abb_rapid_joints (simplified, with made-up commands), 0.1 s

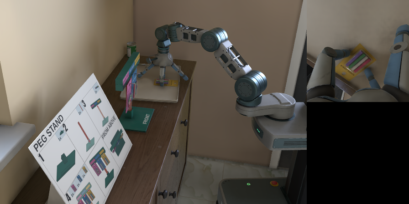R joints -11 53 44 60 0 76 57, 590 -299 22, 0 0 -100, -16 -99 0, 66, tips 0 -43 158, 124 0 138, 0 42 157, -124 0 138. Torso joints 492. Base. Camera 753 1567 931, -5 -87 -49, -100 5 2
MoveAbsJ [-11.1,53.1,43.8,60.0,0.2,76.2,56.8], v10, fine, tool0;
g_MoveTo 66.0;
Set_thumb [0.0,-42.9,157.7];
Set_index [124.1,0.0,138.0];
Set_middle [0.0,42.1,156.9];
Set_ring [-124.4,0.0,137.7];
Set_torso [492.4];
Set_base [0.0,0.0,0.0];

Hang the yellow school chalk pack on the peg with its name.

g_MoveTo 57.9;
Set_thumb [0.0,-37.9,157.7];
Set_middle [0.0,38.1,157.9];
Set_ring [-124.1,0.0,138.3];
Set_base [-0.2,0.0,0.0];
